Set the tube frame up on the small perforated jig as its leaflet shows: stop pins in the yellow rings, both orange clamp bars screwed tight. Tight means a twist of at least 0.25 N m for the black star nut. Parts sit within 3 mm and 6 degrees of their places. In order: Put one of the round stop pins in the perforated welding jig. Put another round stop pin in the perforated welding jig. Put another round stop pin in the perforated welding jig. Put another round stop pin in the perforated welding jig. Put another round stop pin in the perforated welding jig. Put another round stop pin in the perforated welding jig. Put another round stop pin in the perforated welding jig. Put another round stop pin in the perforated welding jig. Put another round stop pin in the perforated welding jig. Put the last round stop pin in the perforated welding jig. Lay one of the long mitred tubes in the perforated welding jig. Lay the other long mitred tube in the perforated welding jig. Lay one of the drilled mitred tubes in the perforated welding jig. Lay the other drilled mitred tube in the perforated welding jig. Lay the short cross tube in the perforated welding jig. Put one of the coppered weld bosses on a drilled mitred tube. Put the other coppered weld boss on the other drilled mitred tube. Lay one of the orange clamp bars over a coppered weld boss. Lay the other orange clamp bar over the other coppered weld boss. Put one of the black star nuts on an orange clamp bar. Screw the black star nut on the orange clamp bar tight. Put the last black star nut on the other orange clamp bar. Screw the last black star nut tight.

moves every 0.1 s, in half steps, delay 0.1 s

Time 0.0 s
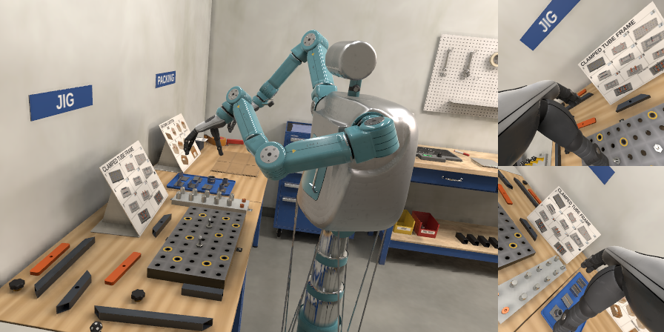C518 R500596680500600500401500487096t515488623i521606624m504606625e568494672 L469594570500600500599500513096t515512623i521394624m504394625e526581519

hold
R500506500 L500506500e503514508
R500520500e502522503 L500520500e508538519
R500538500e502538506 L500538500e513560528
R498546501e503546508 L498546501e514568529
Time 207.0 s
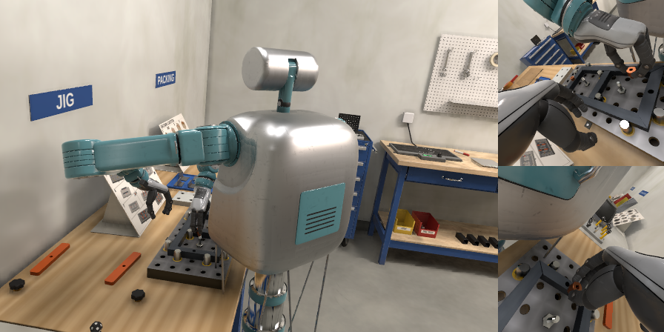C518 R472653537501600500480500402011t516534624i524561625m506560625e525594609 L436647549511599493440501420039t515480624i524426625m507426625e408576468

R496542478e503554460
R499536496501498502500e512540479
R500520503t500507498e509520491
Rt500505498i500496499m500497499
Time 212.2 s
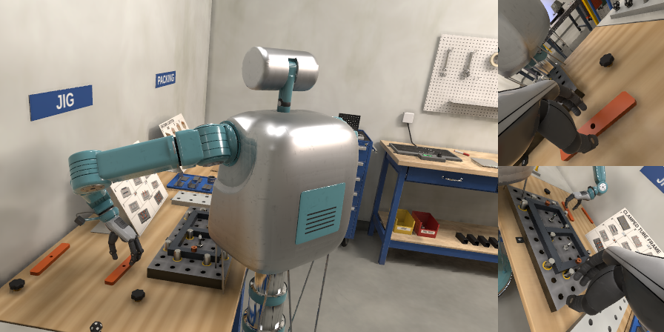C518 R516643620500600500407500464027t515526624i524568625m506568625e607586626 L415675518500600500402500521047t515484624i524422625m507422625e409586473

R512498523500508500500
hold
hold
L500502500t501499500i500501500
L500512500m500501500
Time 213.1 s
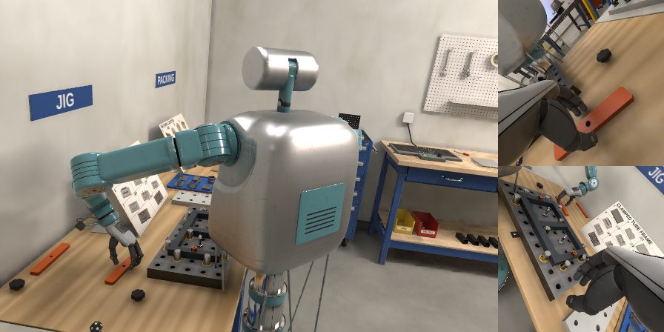C518 R518643624500600500405500468027t515526624i524568625m506568625e610584625 L415679518500600500402500521041t516480624i524425625m507424625e410588475

Lt500499500i500501500m499500500
Lt500494499i500504499m500503499
Lt500503501i500499501m500500501
Lt500500501i500502501m500501501
Lt500498501i500504501m500504501
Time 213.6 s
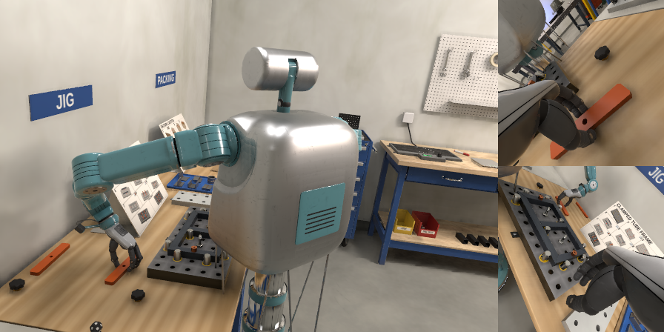C518 R518643624500600500405500468027t515526624i524568625m506568625e610584625 L415681518500600500402500521035t515477624i524428625m506427625e410589476

Lt500495500i500506500m500505500
L500500500t500494500i500507500m500505500
Lt500495500i500503500m500505500
Lt499500500i500502499m500505500
Lt500495498i499506498m500502499
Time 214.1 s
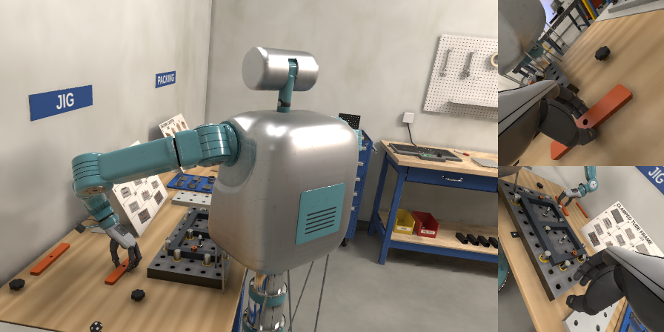C518 R518643624500600500405500468027t515526624i524568625m506568625e610584625 L415681518500600500402500521027t516474625i524432626m506432626e410588476

Lt501487497i499509498m500505498
Lt502480494i499511497m500507496
Lt502480494i499511497m500508497
L500496500
L500472500i498512497
L500442500
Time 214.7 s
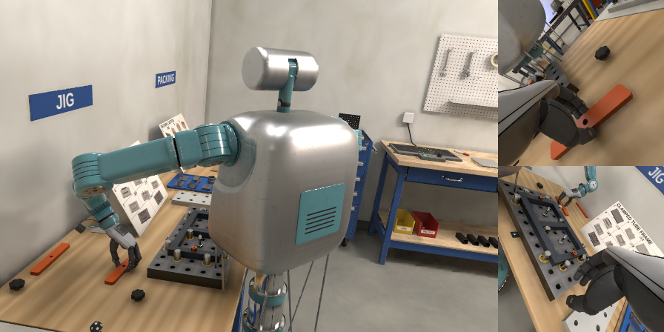C518 R518643624500600500405500468027t515526624i524568625m506568625e610584625 L415681518500600500402500521025t516473624i524433626m507433625e410588476

L500414500
L504398502500498500500
L515404517500488500500
L528422532499478498500
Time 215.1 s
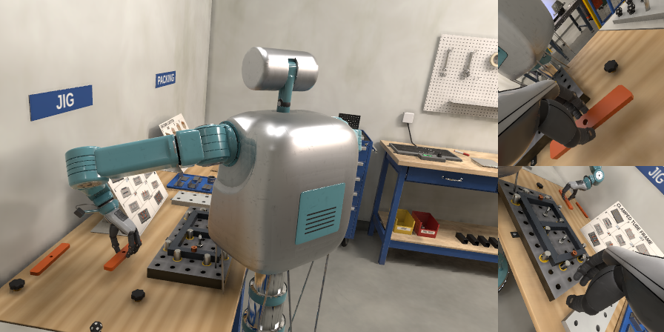C518 R518643624500600500405500468027t515526624i524568625m506568625e610584625 L415668518500600500402499521025t515473624i524433626m507433625e409581469

L540452545499470498500
L546474553499464498500e497492507
L549486554502462499500e497496510
L549490554502462499500e499502508
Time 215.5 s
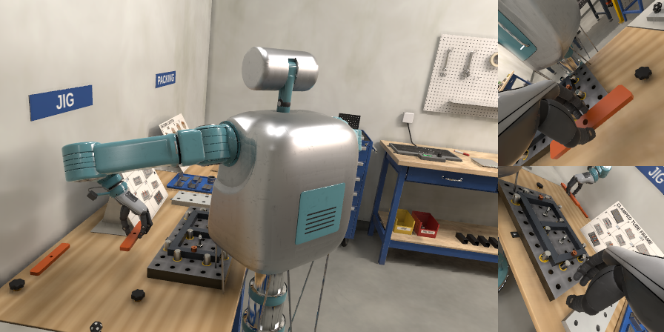C518 R518643624500600500405500468027t515526624i524568625m506568625e610584625 L423654527500600499400500500025t515473624i524433626m507433625e409578467

L549490554502462499500e498504511
L550490555502462499500e498504511
L550490555500462500500e497500512
L550488555500462500500
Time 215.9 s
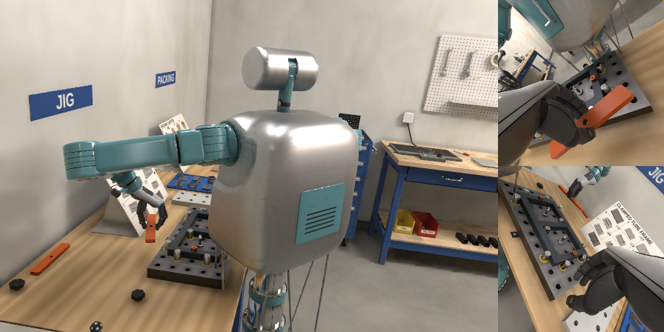C518 R518643624500600500405500468027t515526624i524568625m506568625e610584625 L433652538500600500404500472025t515473624i524433626m507433625e408578470

L547488555502462499500
L549490554502462499500
L549490554500460500500
L549488554500460500500
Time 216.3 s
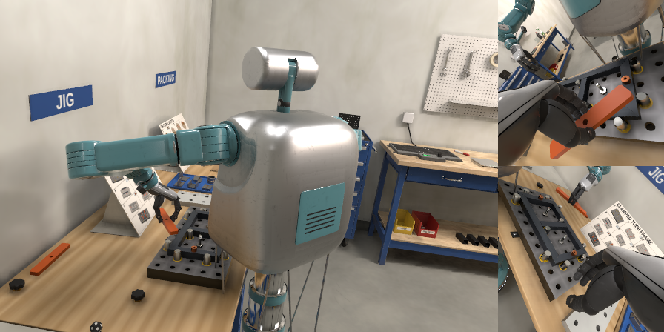C518 R518643624500600500405500468027t515526624i524568625m506568625e610584625 L444651550500600499415500447025t515473624i524433626m507433625e407579474

L549488554501462502500
L549490554500462500500
L550490555502462499500
L552488554502462499500
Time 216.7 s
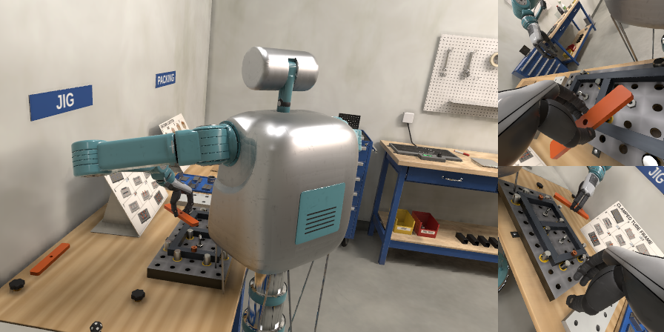C518 R518643624500600500405500468027t515526624i524568625m506568625e610584625 L454649561499600499434499425025t515473624i524433626m507433625e407581483

L550488552502462499500
L549488554500460500500e514530564
L549488554500460500500e520532569
L550490555502460499500e527536572
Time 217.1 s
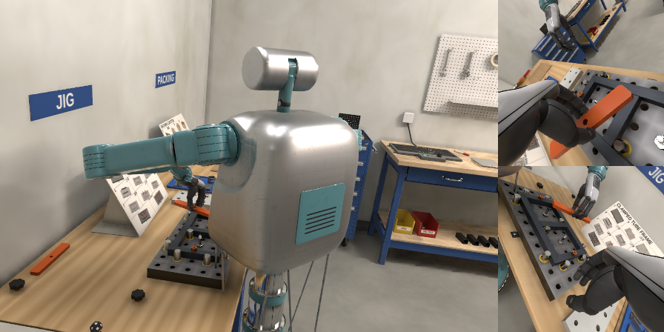C518 R518643624500600500405500468027t515526624i524568625m506568625e610584625 L464647573500600499457499410025t515473624i524433626m507433625e409587496

L546496553502462499500
L541506547500466500500
L529530533501476502500
L517556517501488502500
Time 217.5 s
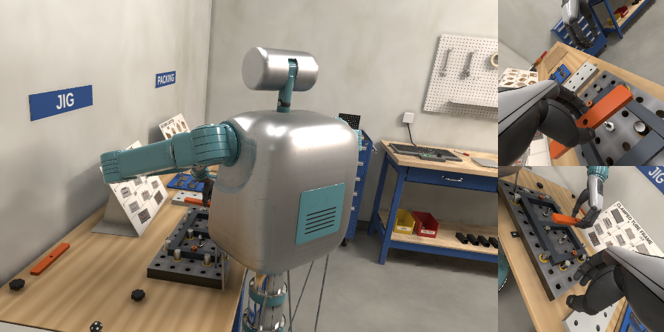C518 R518643625500600500405500468027t515526624i524568625m506568625e610584625 L474647584500600499483499401025t515473624i524433626m507433625e416595510

L505560504500496500500
L502546499
L499524498
hold
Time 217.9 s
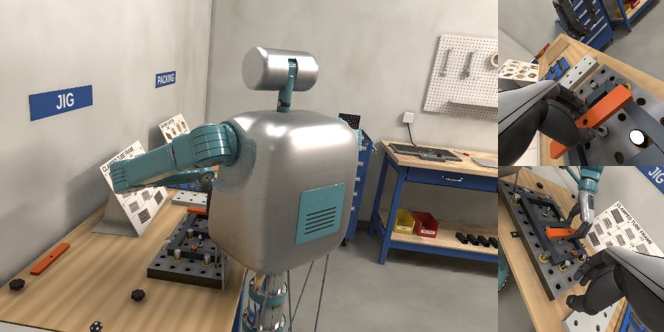C518 R518643624500600500405500468027t515526624i524568625m506568625e610584625 L476659586500600499489499401025t515473624i524433626m507433625e421602512

hold
L500498500
hold
L500500500499498498500
L500502500499494498500
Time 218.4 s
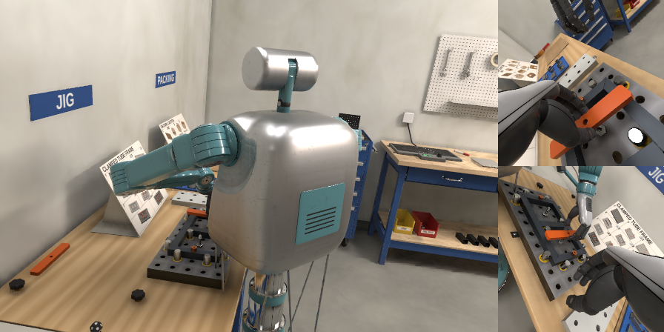C518 R518643624500600500405500468027t515526624i524568625m506568625e610584625 L476660586500600500489500401025t515473624i524433626m507433625e421603512

L500504500t503482495
L500506500
L500508500
L502508499
